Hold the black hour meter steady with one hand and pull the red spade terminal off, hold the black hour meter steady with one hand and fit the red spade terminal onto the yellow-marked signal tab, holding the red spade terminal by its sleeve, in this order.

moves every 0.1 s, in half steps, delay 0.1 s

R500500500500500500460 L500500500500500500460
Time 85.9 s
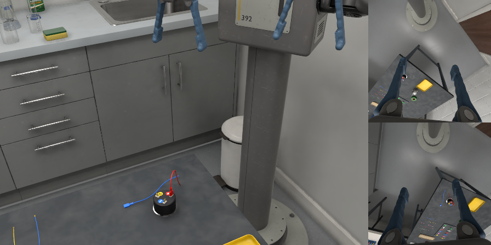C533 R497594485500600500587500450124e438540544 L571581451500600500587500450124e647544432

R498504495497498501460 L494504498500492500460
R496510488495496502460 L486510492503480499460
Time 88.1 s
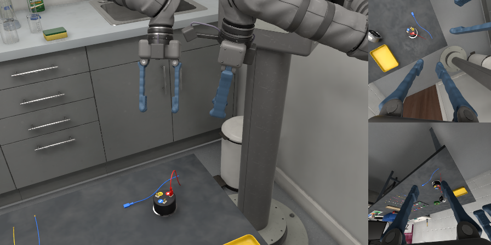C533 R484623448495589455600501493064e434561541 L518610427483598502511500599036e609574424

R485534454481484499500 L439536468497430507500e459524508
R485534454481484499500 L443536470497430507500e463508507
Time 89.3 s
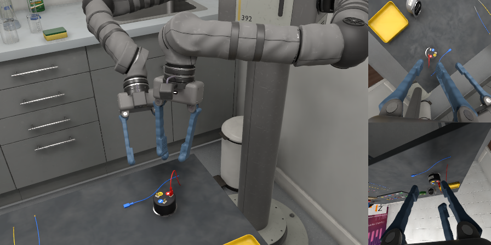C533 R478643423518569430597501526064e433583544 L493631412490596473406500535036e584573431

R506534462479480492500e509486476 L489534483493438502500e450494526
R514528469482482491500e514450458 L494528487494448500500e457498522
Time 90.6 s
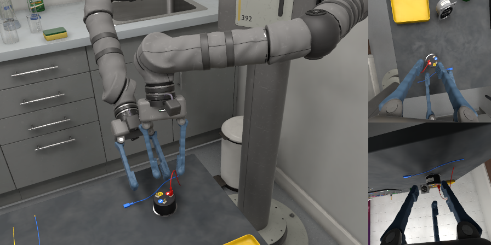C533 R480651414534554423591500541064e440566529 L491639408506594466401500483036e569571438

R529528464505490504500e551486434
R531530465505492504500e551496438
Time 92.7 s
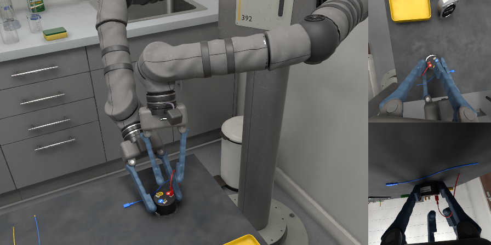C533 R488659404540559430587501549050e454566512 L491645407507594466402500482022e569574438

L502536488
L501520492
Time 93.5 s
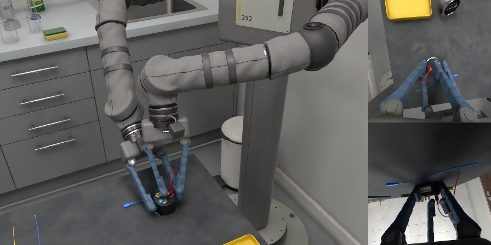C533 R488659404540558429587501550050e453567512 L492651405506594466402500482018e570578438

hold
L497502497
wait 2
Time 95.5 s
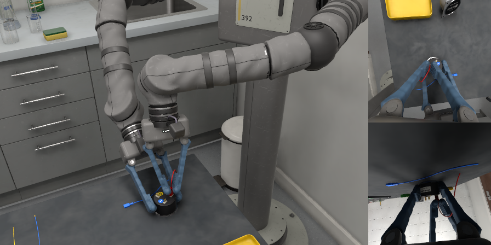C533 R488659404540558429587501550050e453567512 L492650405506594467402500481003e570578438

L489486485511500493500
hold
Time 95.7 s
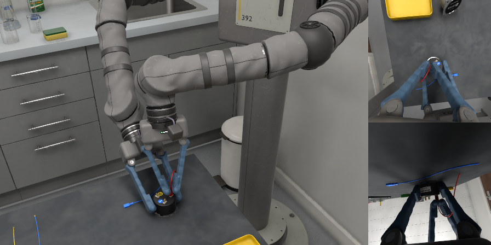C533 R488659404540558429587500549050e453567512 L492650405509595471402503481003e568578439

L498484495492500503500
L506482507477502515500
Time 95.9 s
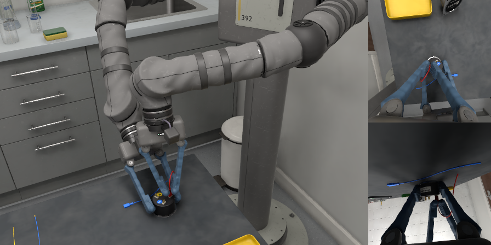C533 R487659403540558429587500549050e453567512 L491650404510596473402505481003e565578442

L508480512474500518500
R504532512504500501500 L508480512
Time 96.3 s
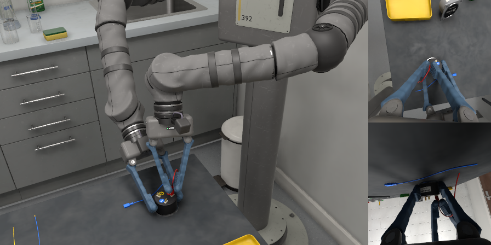C533 R489659404541557429587501550050e453567513 L493650405502592462402495482003e573578436

L485484484523500485500
L487484484514500490500
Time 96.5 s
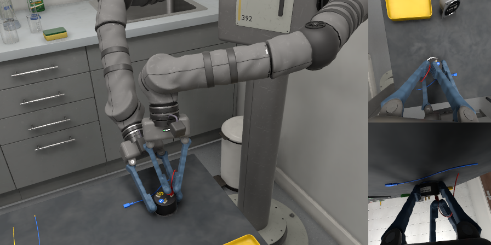C533 R488659404540558429587500549050e453567513 L492650405508595469402502481003e570577438

L498486495497500503500
L506484507477500515500
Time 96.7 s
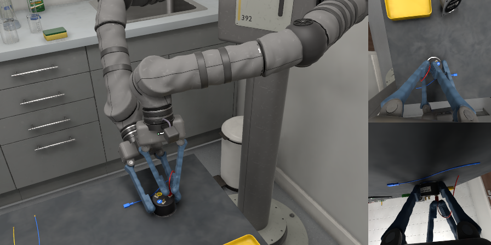C533 R487659404540558429588500548050e453567513 L491650404510596474402505481003e565577442

L510482512472500517500
L508482512482500513500
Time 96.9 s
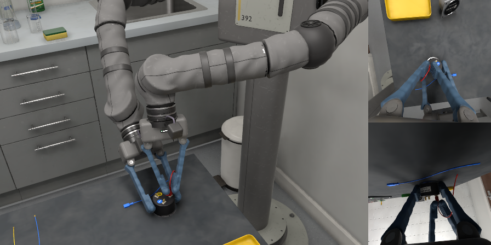C533 R488659404540558429587501549050e453567513 L492650405505594465402499481003e569577439

L500482504499500502500
L495484496511500493500
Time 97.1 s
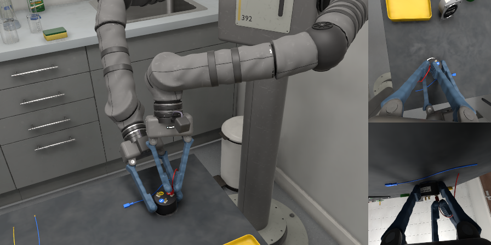C533 R488659404541557429587501550050e453567513 L492649405502592461402494482003e573577436

L492484493512500492500
hold
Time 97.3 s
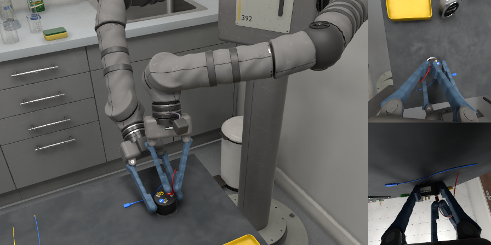C533 R488659404540558429587500549050e453567513 L492649405505594465402498481003e572577437

L495484496501500498500
hold
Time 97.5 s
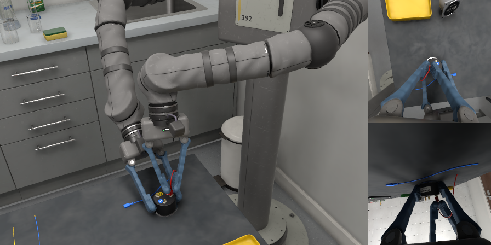C533 R488659404540558429587500549050e453567513 L492649405506594467402500481003e570577438

hold
hold
L495486496503500499500
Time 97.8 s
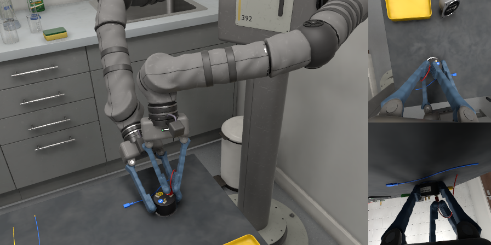C533 R488659404540557429587500549050e453567513 L492649405506594467402500481003e569577438

L491486490508500495500
L490486488511500493500
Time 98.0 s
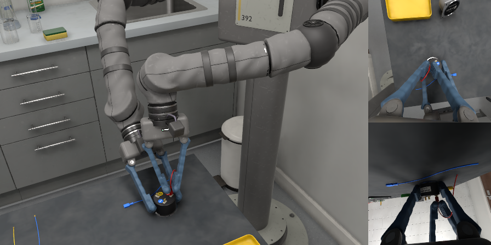C533 R488659404540557429587500549050e453567513 L492649405507594468402500481003e569577439

hold
L499488497492500503500
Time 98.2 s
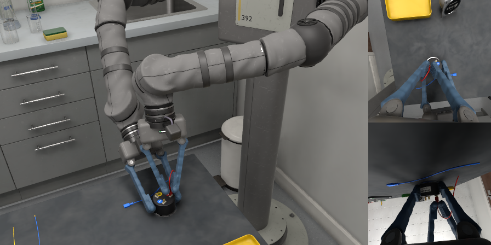C533 R487659404540558428588500548050e453567513 L491649404509596472402504481003e566577441

L507486509478500513500
L511484515475500516500
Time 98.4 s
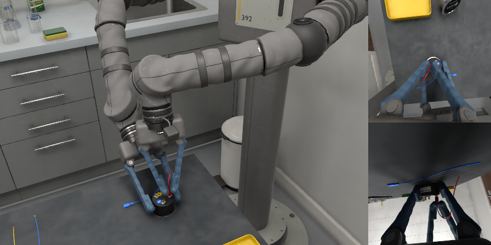C533 R487659404539558428588500548050e453567513 L491649404509596472402504481003e566577441

L510484512485500511500
L502490505499500502500
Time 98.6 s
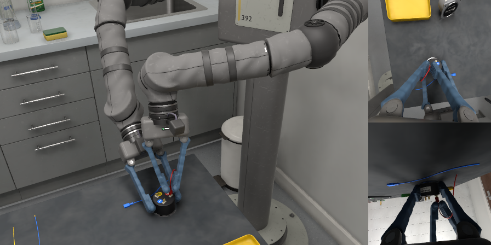C533 R488659404540558429587501549050e453567513 L492648405504593463402496481003e572576437

L496502494511500493500
L493502491512500490500
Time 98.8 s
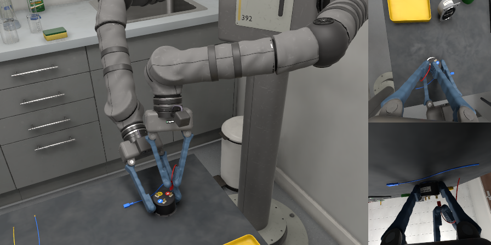C533 R488659404540558429587501549050e453567513 L492646406502592461402494481003e573575436

L496500494
L499502497503500497500
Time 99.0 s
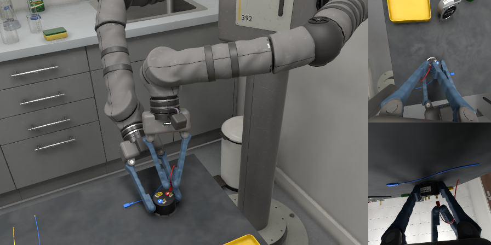C533 R488659404540558429587501549050e453567513 L492646405505594465402498481003e571575438

hold
hold
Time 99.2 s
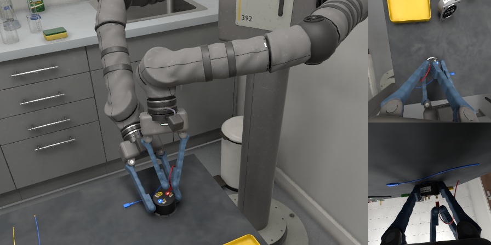C533 R488659404540558429587501549050e453567513 L491646405506594466402500481003e569574438

hold
L496502499500508500500
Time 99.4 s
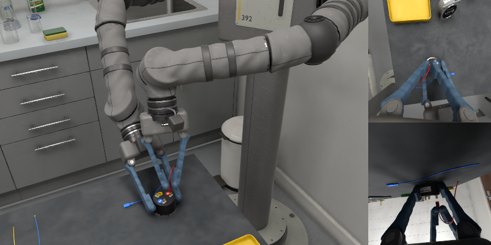C533 R488659404540558429587501549050e453567513 L492646405506594467402500481003e569575438

L496502499500516500500
L494502498500526500500
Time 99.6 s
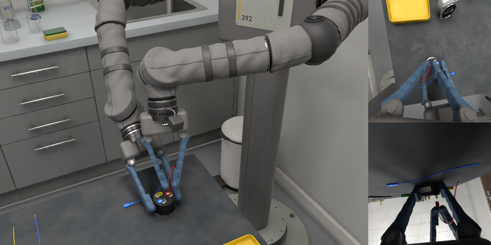C533 R488659404540558429587501549050e453567513 L491646405505594466401500484003e570575438

L492502499500532500500
L490502498500538500500
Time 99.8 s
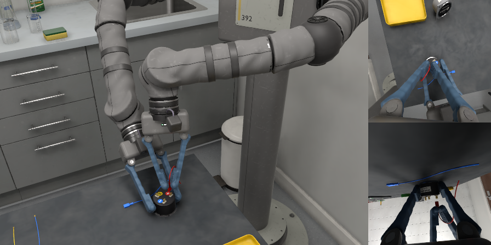C533 R488659404540558429587501549050e453567513 L491646405502594466400500492003e571575437

L490502498502542501500
L490502498502544501500
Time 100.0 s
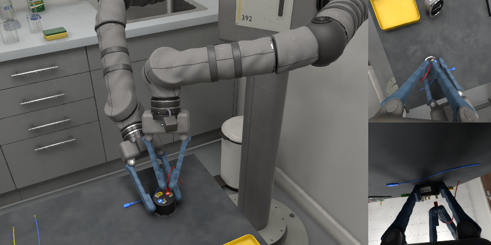C533 R488659404540558429587501549050e453567513 L490646405498594466400500504003e573575436

L490502498501544503500
L490502498499544502500
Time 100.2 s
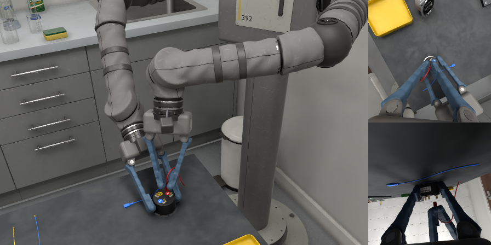C533 R488659404540558429587501549050e453567513 L489646405494594467402500518003e575575435

L490500498500544500500
L489500500500544500500
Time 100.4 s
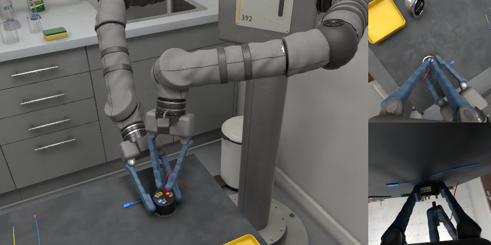C533 R488659404540558429587501549050e453567513 L488646405489594468405499532003e578575433

L490500498500544500500
L492502499502544501500
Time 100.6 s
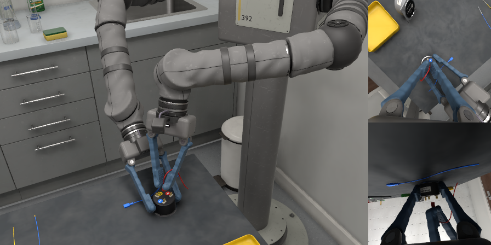C533 R488659404540558429587501549050e453567513 L487646405485594470410500544003e579575433

L490502498502544501500
L490502498499542502500
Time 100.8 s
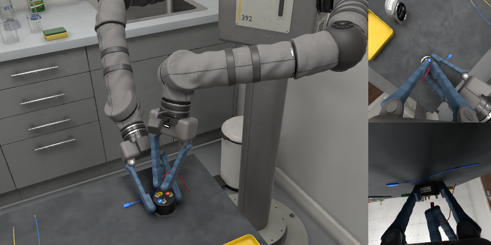C533 R488659404540558429587501549050e453567513 L487646405480594473418499557003e581576432

L492502499499542502500
L491502501499544502500
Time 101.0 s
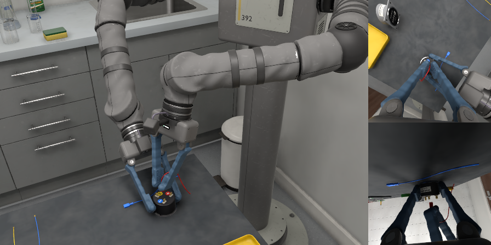C533 R488659404540558429587501549050e453567513 L486646405477594475426499567003e583576431

L491502501500544500500
L490502498500544500500
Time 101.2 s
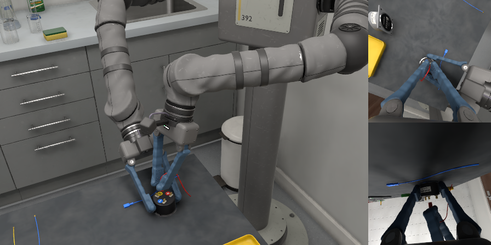C533 R488659404540558429587501549050e453567513 L485646405473594478436499577003e585577430

L490502498500542500500
L492502499500542500500
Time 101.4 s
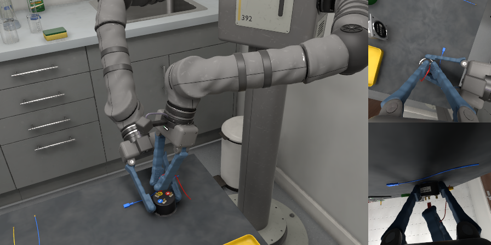C533 R488659404540558429587501549050e453567513 L484646405471594482447500585003e585577430

L491502501500542500500
L492502499500540500500
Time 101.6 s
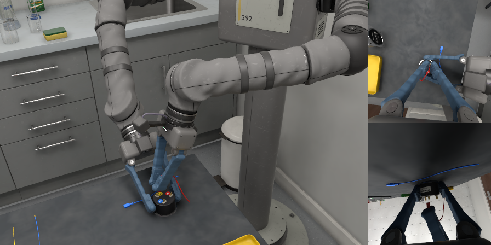C533 R488659404540558429587501549050e453567513 L484646405469594486459500591003e586577430

L492502499502534501500
L494500500500526500500
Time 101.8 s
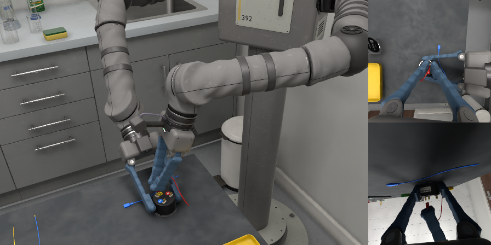C533 R488659404540558429587501549050e453567513 L483647405467594490470500596003e585578430

L496500500500520500500
hold
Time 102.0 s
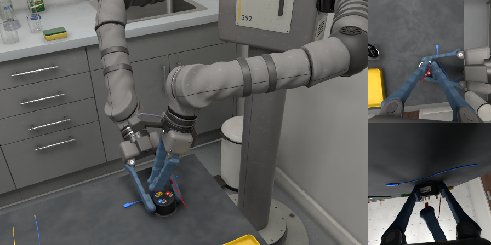C533 R488659404540558429587501549050e453567513 L483647405466594493478499598003e585578430

hold
L499502497
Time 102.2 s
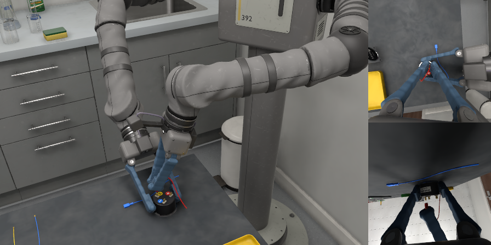C533 R488659404540558429587501549050e453567513 L482646405466594494481499598003e585578430

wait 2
L501504498
L501506498
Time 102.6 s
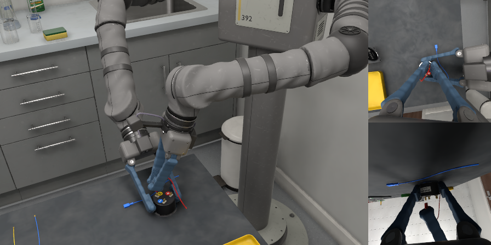C533 R488659404540558429587501549050e453567513 L482646405466594494481499598003e585578430

L501508498
L499508497
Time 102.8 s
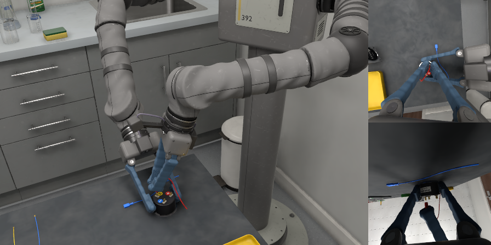C533 R488659404540558429587501549050e453567513 L482647405466594494481499598003e585578430

L499508497
L498508499
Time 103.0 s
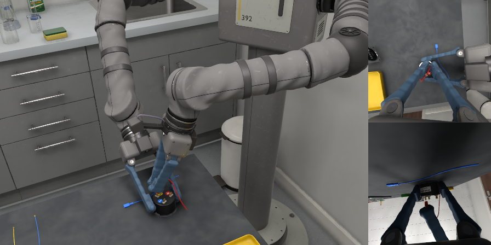C533 R488659404540558429587501549050e453567513 L482648405466594494481499598003e585579430

L498510499
L500512500
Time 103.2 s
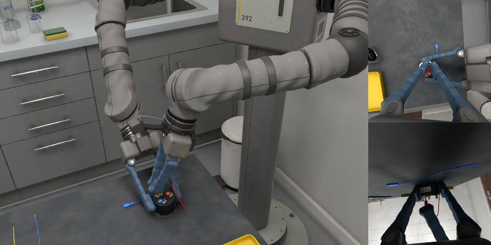C533 R488659404540558429587501549050e453567513 L482648405466594494481499598003e585579431

L500516500
L502520501
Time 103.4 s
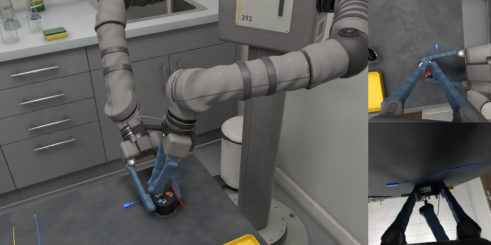C533 R488659404540558429587501549050e453567513 L482648405466594494481500598003e585579431

L502520501
hold
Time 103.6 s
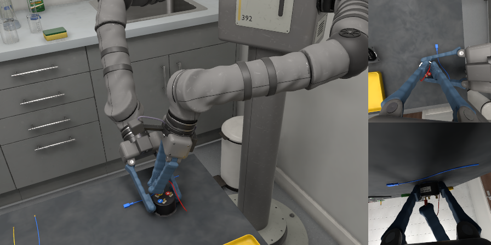C533 R488659404540558429587501549050e453567513 L482649405466594494481500598003e585579430

hold
L505522498504500501500
L510526495508500507500
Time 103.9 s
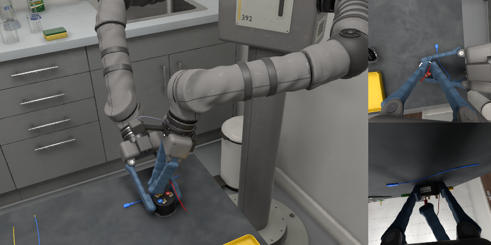C533 R488659404540558429587501549050e453567513 L482649405465594494481500598003e585579430

L513530494509500510500
L510530495
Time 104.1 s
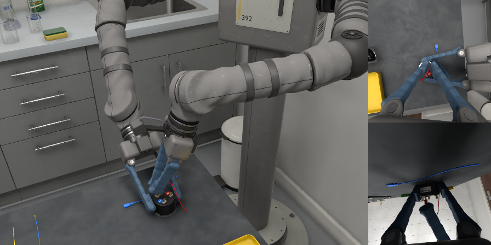C533 R488659404540558429587501549050e453567513 L483649405463593495481498598003e587580430

L502532501498500493500
L490534509489500479500
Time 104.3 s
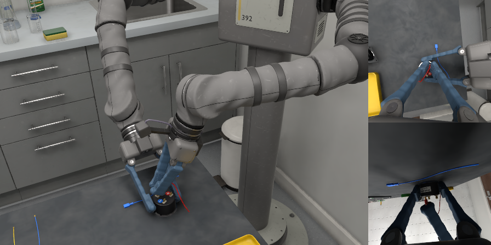C533 R488659404540558429587501549050e453567513 L483649405460592498482495598003e589582429

L485534511485500473500
L488534510
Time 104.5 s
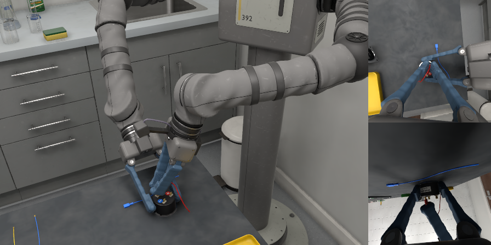C533 R488659404540557429587500549050e453567513 L483649405464593495482498598003e586581430

L499534504501500498500
R504532506 L510534497514502518500
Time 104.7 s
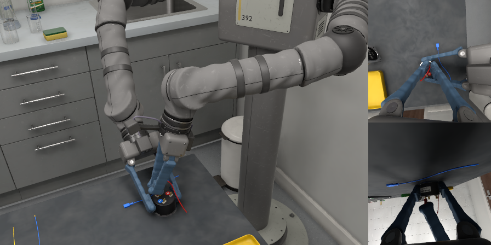C533 R488659404540557428587500549050e453568513 L482650405471595490481505598003e581578432

L515532493519502522500
L515532493516500515500
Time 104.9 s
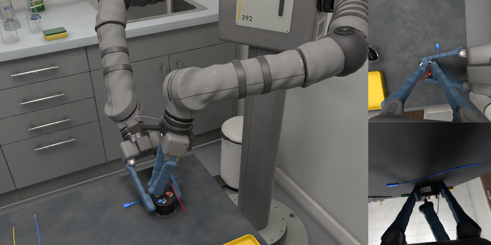C533 R488659404540557428587500549050e453568513 L482650405467594492481502598003e584579431

L505532498501498496500
R502532507 L495534507489498479500
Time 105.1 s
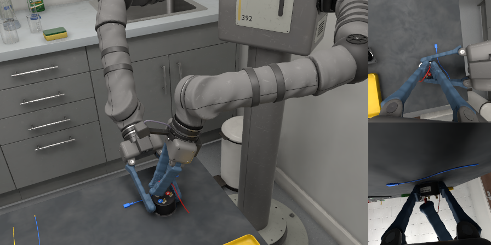C533 R488659404539558429587501549050e453567513 L483650405460592498482495598003e589582429

L489536511485500473500
L489534511491500479500
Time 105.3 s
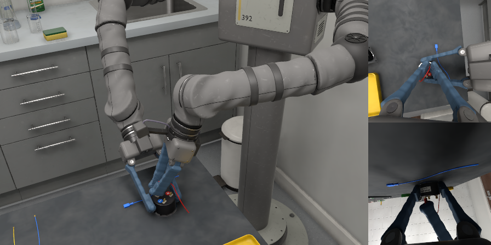C533 R488659404540557429587500549050e453568513 L483650405464593494482499598003e586581430

L498532506503500499500
R504532506 L510532497515500516500
